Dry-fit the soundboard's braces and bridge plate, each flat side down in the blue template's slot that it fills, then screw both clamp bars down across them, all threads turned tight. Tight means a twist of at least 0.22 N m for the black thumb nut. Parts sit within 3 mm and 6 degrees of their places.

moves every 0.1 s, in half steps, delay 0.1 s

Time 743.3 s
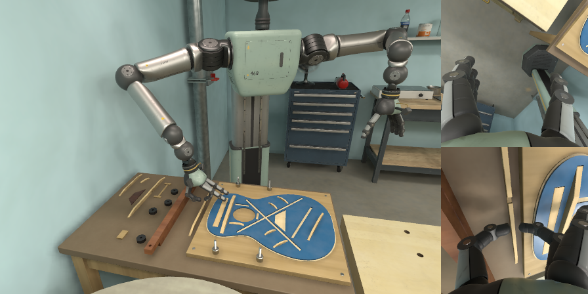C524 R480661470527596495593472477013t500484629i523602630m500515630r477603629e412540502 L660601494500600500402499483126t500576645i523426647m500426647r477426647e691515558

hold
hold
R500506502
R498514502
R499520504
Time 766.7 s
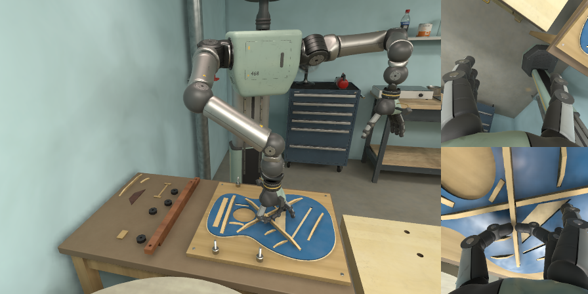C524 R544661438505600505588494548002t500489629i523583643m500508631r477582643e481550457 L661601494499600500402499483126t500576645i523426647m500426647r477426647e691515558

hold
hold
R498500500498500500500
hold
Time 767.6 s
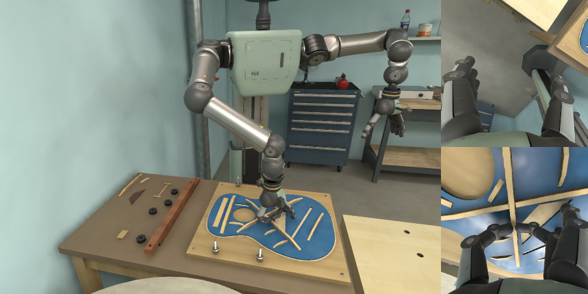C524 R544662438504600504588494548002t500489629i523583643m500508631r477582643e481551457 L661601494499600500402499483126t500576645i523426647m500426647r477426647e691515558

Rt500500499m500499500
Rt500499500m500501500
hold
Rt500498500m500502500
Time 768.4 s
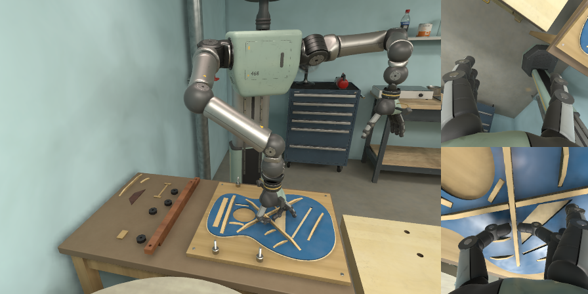C524 R544661438504600504588494548011t500485629i523593637m500513631r477594636e481551457 L661601494499600500402499483126t500576645i523426647m500426647r477426647e691515558

Ri500509493r500507494
Ri500506496r500505496
Ri500504497r500503498
Rr500502499
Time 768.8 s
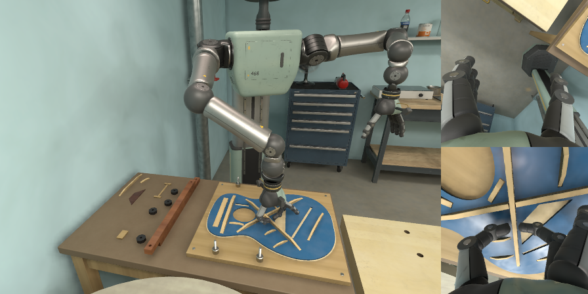C524 R544661438504600504588494548012t500484629i523602630m500514631r477602630e481551457 L661601494499600500402499483126t500576645i523426647m500426647r477426647e691515558

hold
Ri500502498
R494492503t500499500m500501500
R491478505
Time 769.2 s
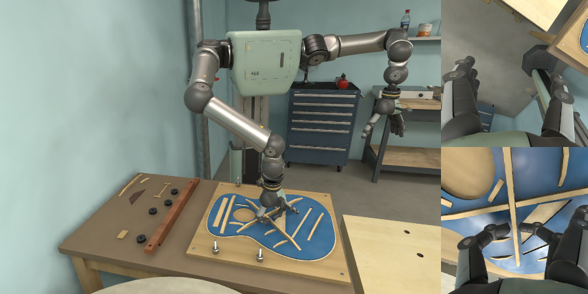C524 R544661438504600504588494548012t500484629i523600631m500514631r477602630e481551457 L661601494499600500402499483126t500576645i523426647m500426647r477426647e691515558

R476468515500504500500
R451466530500510500500
R429474545500514500500
R416486555500516498500r500501499e410488519
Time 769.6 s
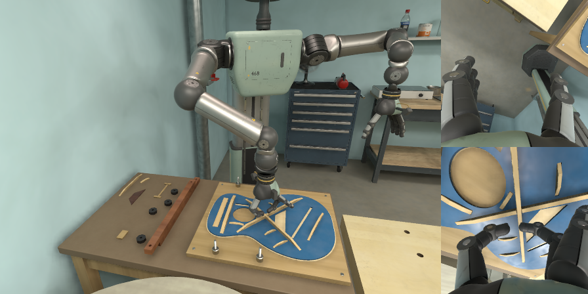C524 R537655442504600504590494544014t500483629i523601631m500515631r477602630e473548457 L661601494499600500402499483126t500576645i523426647m500426647r477426647e691515558

R407496560500520498500
R407498560500520500500
R409500560502520500500m500500499
R411500560502520500500
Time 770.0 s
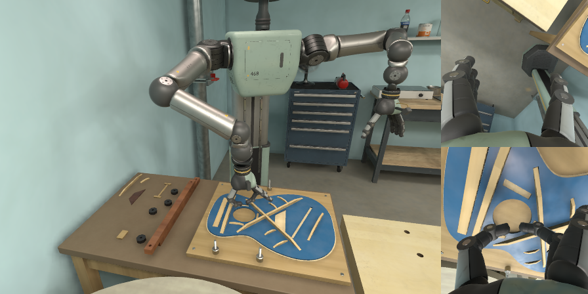C524 R518654454506600502595494530014t500483629i523601631m500515631r477601630e452546463 L661601494499600500402499483126t500576645i523426647m500426647r477426647e691515558

R407500560500520500500
R409498558500520500500
R407500560500520500500
R409500560500520500500e422480572
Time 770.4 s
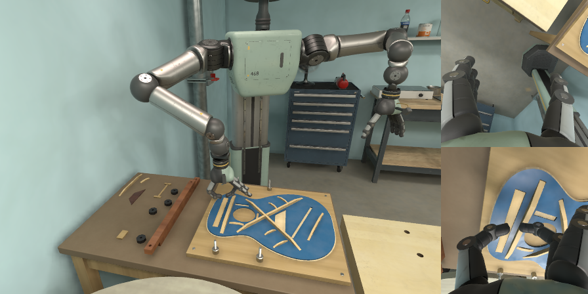C524 R499654466506600502599494515014t500483629i523601631m500515630r477601630e433545475 L661601494499600500402499483126t500576645i523426647m500426647r477426647e691515558

R409500562500520500500e425474578
R409500560500520498500e432472585
R407500560500522498500
R409498560500520500500
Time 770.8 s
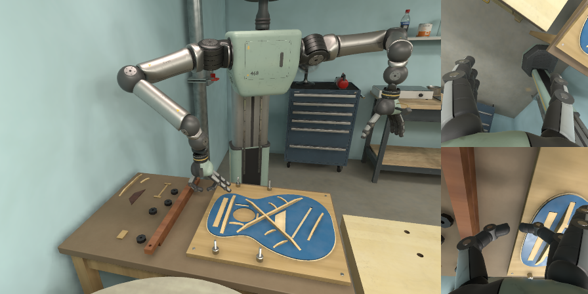C524 R479654479507600501600493500014t500483629i523601631m500515630r477601630e417540493 L661601494499600500402499483126t500576645i523426647m500426647r477426647e691515558

R411500560500520500500
R411500560500520500500
R409500562500520500500
R411500560500520500500
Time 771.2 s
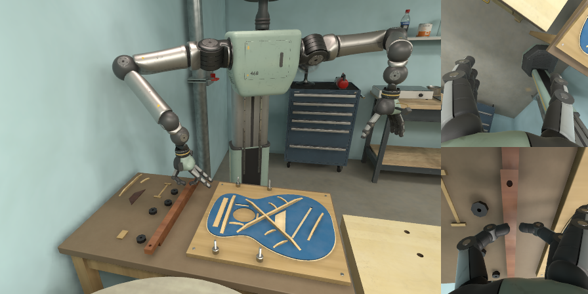C524 R457654493507600500598493483014t500483629i523601631m500515630r477601630e404530520 L660601494499600500402499483126t500576645i523426647m500426647r477426647e691515558

R409500560500520500500
R409498560500520498500
R409498560500520498500e496460579
R411500560498520500500e501466572
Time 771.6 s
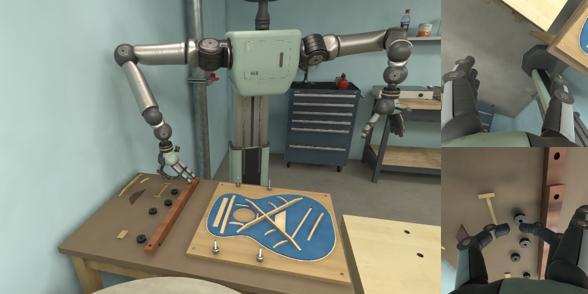C524 R438654505507600499595493468014t500483629i523601631m500515630r477601630e401520538 L660601494500600500402499483126t500576645i523426647m500426647r477426647e691515558

R411504560498520500500e504470562
R411510560500520500500e504474548
R414518557500520500500
R424526552500518500500
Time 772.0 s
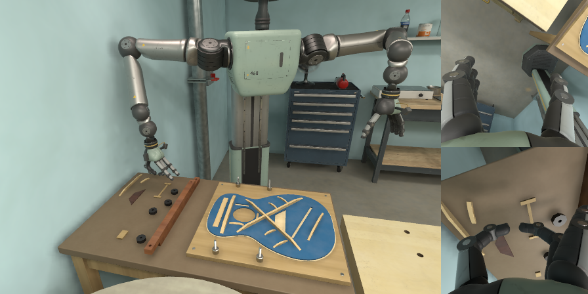C524 R420656516507600497589493456014t500483629i523601631m500515630r477601630e402516548 L660601494499600500402499483126t500576645i523426647m500426647r477426647e691514557

R431528545500516500500e498496486
R440526538498514500500e497500464
R453520530498510500500e497502462
R467514524500506500500e498506470
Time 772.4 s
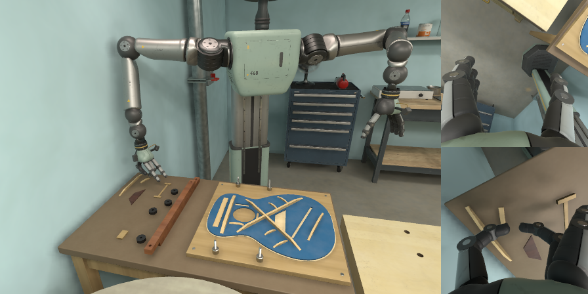C524 R406662525507600496584492446014t500483629i523601631m500515630r477601630e402515545 L660601494500600500402500483126t500576645i523426647m500426647r477426647e691514557

R478508515500504502500e499504478
R491504509e500500486
Re500502498
R502498502
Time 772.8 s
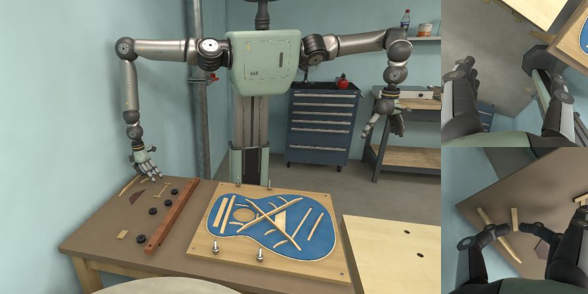C524 R402664527507600496582493444014t500483629i523601631m500515630r477601630e402516540 L660601494500600500402500483126t500576645i523426647m500426647r477426647e691515557

hold
hold
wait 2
R502500502
hold
